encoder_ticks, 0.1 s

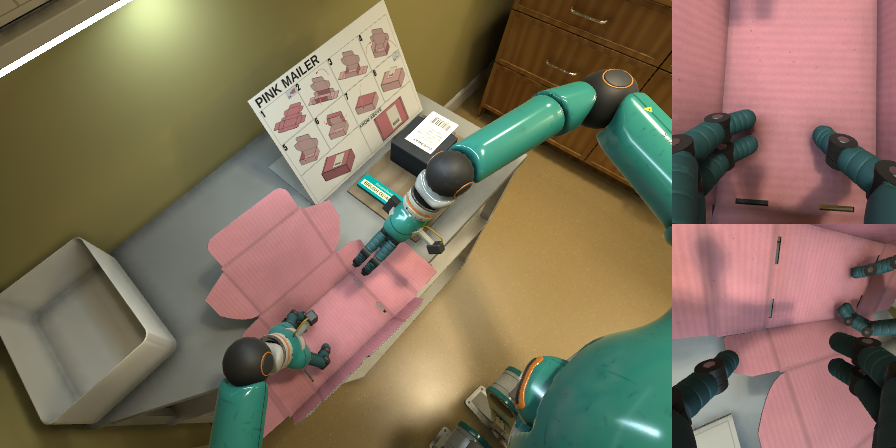R joints 103 58 -69 114 83 -58 -16, 497 11 114, 20 51 -83, -18 86 48, 72, tips 0 -46 146, 12 44 147, -12 44 147. L joints 61 70 -34 110 91 -75 44, 483 201 22, 5 -42 -91, -100 3 -7, 44, tips 0 32 145, 12 -30 147, -12 -29 146. Torso joints 388. Base. Camera 291 210 792, 40 -25 -88, -68 -73 -10
3218,2706,1265,3345,2992,1392,1865,72,0,-46,146,12,44,147,-12,44,147,2746,2848,1664,3299,3079,1189,2546,44,0,32,145,12,-30,147,-12,-29,146,388,0,0,2048

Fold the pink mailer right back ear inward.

3099,2784,1313,3353,3004,1569,1717,72,0,-46,146,12,44,147,-12,44,147,2740,2838,1655,3288,3073,1193,2536,46,0,31,146,12,-30,147,-12,-34,149,387,0,0,2048
